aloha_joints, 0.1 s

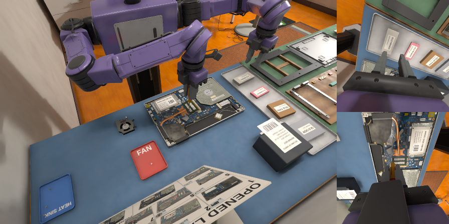R joints 91 0 105 80 -44 -133 -159, 445 98 934, 0 0 -100, -95 -31 0, 16. L joints 107 101 90 124 -34 -133 6, 350 429 922, 0 0 -100, 93 37 0, 34. Torso joints 632. Base. Camera 846 -97 1390, -60 16 -78, 31 95 -4
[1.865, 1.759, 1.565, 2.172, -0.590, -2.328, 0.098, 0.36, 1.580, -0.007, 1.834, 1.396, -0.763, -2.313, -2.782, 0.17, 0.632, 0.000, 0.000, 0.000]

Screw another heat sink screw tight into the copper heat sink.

[1.865, 1.759, 1.566, 2.171, -0.590, -2.329, 0.099, 0.36, 1.583, -0.007, 1.832, 1.393, -0.755, -2.315, -2.781, 0.00, 0.632, 0.000, 0.000, 0.000]
